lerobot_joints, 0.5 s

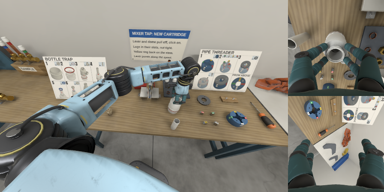R joints 50 67 -19 116 52 -97 21, 535 -398 1191, 67 -23 -71, 74 17 65, 112, tips 19 -66 131, 19 66 131, -19 66 131, -19 -66 131. L joints 78 8 -77 67 -105 94 78, 534 3 975, 0 -1 -100, 93 36 0, 36, tips 19 26 131, 19 -26 131, -19 -27 131, -19 26 131. Torso joints 738. Base. Head 25 50. Camera 124 31 1433, 58 27 -77, 42 -91 0
{"right_j1.pos": 49.8, "right_j2.pos": 66.6, "right_j3.pos": -19.4, "right_j4.pos": 116.3, "right_j5.pos": 52.2, "right_j6.pos": -96.6, "right_j7.pos": 20.7, "right_grip.pos": 100, "right_thumb_x.pos": 18.6, "right_thumb_y.pos": -65.9, "right_thumb_z.pos": 131.1, "right_index_x.pos": 18.6, "right_index_y.pos": 65.7, "right_index_z.pos": 131.2, "right_middle_x.pos": -18.6, "right_middle_y.pos": 65.8, "right_middle_z.pos": 131.2, "right_ring_x.pos": -18.6, "right_ring_y.pos": -65.8, "right_ring_z.pos": 131.2, "left_j1.pos": 78.2, "left_j2.pos": 7.8, "left_j3.pos": -77.4, "left_j4.pos": 66.6, "left_j5.pos": -104.9, "left_j6.pos": 94.4, "left_j7.pos": 77.9, "left_grip.pos": 33, "left_thumb_x.pos": 18.8, "left_thumb_y.pos": 26.4, "left_thumb_z.pos": 130.9, "left_index_x.pos": 18.6, "left_index_y.pos": -26.1, "left_index_z.pos": 131.2, "left_middle_x.pos": -18.6, "left_middle_y.pos": -26.6, "left_middle_z.pos": 131.2, "left_ring_x.pos": -18.6, "left_ring_y.pos": 25.9, "left_ring_z.pos": 130.7, "t1.pos": 737.7, "forward.pos": 0.0, "left.pos": 0.0, "turn_left.pos": 0.0, "pan.pos": 25.0, "tilt.pos": 50.0}

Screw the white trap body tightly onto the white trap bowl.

{"right_j1.pos": 49.8, "right_j2.pos": 66.6, "right_j3.pos": -19.4, "right_j4.pos": 116.3, "right_j5.pos": 52.2, "right_j6.pos": -96.6, "right_j7.pos": 20.8, "right_grip.pos": 100, "right_thumb_x.pos": 18.6, "right_thumb_y.pos": -65.8, "right_thumb_z.pos": 131.2, "right_index_x.pos": 18.6, "right_index_y.pos": 65.7, "right_index_z.pos": 131.2, "right_middle_x.pos": -18.6, "right_middle_y.pos": 65.7, "right_middle_z.pos": 131.2, "right_ring_x.pos": -18.6, "right_ring_y.pos": -65.7, "right_ring_z.pos": 131.2, "left_j1.pos": 76.9, "left_j2.pos": 7.3, "left_j3.pos": -75.3, "left_j4.pos": 66.3, "left_j5.pos": -107.0, "left_j6.pos": 95.6, "left_j7.pos": 119.4, "left_grip.pos": 5, "left_thumb_x.pos": 18.8, "left_thumb_y.pos": 14.6, "left_thumb_z.pos": 128.9, "left_index_x.pos": 18.6, "left_index_y.pos": -11.2, "left_index_z.pos": 127.7, "left_middle_x.pos": -18.6, "left_middle_y.pos": -11.7, "left_middle_z.pos": 127.6, "left_ring_x.pos": -18.6, "left_ring_y.pos": 11.8, "left_ring_z.pos": 127.7, "t1.pos": 737.7, "forward.pos": -0.1, "left.pos": -0.1, "turn_left.pos": 0.0, "pan.pos": 25.0, "tilt.pos": 50.0}
